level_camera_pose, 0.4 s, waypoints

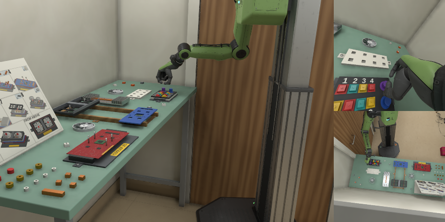R -7 399 1865, -9 99 -8, -71 -1 70, 5, tips 18 32 106, 18 62 108, 6 43 74, -10 41 66. Base. Camera 454, 1 28 96, 100 -3 0
R498600716491599492429499570005t500500500i500500500m500500500r500500500 B500500500

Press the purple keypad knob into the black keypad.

R498604715492599491428500569003i500496500m499500499
